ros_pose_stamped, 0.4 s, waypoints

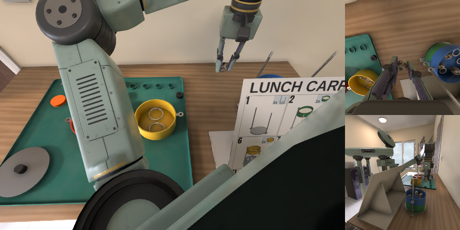R 463 -396 146, 0 1 -100, -68 -73 -1, 23. Base. Head -33 55. Camera 216 -39 438, 48 -31 -82, -54 -84 0
pose: {position: {x: 0.4633, y: -0.3963, z: 0.1463}, orientation: {x: -0.931, y: 0.364, z: 0.002, w: 0.004}}
gripper: {position: 0.0235}
base: {forward: 0.0000, left: 0.0000, turn_left: 0.000}
head: {pan: -0.576, tilt: 0.958}

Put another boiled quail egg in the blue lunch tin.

pose: {position: {x: 0.3572, y: -0.5219, z: 0.1394}, orientation: {x: -0.928, y: 0.374, z: -0.001, w: -0.001}}
gripper: {position: 0.0219}
